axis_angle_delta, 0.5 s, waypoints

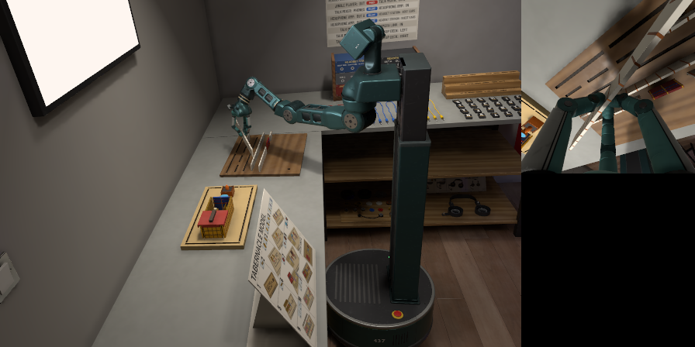R 628 -283 136, 2 12 -99, -90 -42 -6, 2, tips 0 -14 153, 6 4 150, -6 3 152. Base. Camera 107 1624 992, 21 -85 -48, -98 -17 -11

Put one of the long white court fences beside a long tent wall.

position: 1.4 4.8 2.6; rotation: -0.11 -0.13 0.98 33.9; gripper: 0.0; thumb: 0.0 1.5 -0.8; index: -1.4 -0.8 -1.0; middle: 1.7 -1.0 -1.2
base: 0.0 0.0 0.0
